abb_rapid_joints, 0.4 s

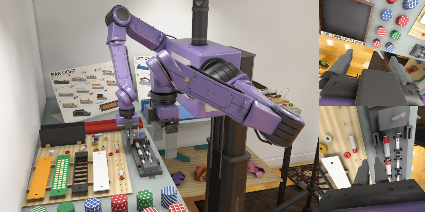R joints 129 5 31 128 -71 -32 19, 329 -93 893, 0 0 -100, -99 10 0, 18. L joints 154 102 51 124 -17 -157 95, 349 422 1132, 0 0 -100, 0 -100 0, 94. Torso joints 817. Base. Camera 613 1154 1540, -30 -88 -36, -94 33 -1
T_ROB_R: MoveAbsJ [129.0,5.1,31.4,128.5,-70.5,-31.6,18.5], vmax, fine, tool0;
T_ROB_R: g_MoveTo 17.5;
T_ROB_L: MoveAbsJ [153.6,101.6,51.3,124.0,-17.4,-156.7,95.3], vmax, fine, tool0;
T_ROB_L: g_MoveTo 94.0;
Set_torso [817.4];
Set_base [0.0,0.0,0.0];

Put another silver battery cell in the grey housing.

T_ROB_R: MoveAbsJ [127.4,14.0,25.9,124.2,-67.3,-34.6,5.9], vmax, fine, tool0;
T_ROB_L: MoveAbsJ [153.5,101.7,51.4,124.0,-17.3,-156.9,95.3], vmax, fine, tool0;
